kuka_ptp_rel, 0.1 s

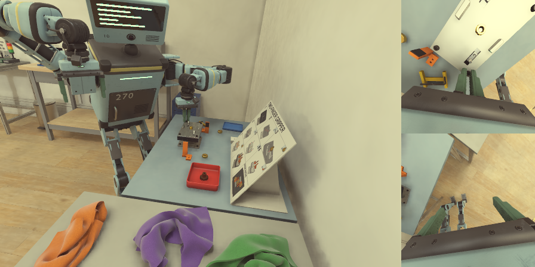R joints 12 135 35 114 133 -82 42, 408 -288 293, 0 0 -100, 0 -100 0, 110. L joints 119 49 -90 134 91 -90 68, 367 182 91, 0 0 -100, -29 -96 0, 9. Torso joints 386. Base. Camera 1218 -417 531, -69 57 -45, 61 79 7

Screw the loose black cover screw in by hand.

L: PTP_REL {A1 -0.35, A2 0.01, A3 0.35, A4 -0.03, A5 -0.08, A6 -0.22, A7 -12.82}
L: GRIP(0.3)
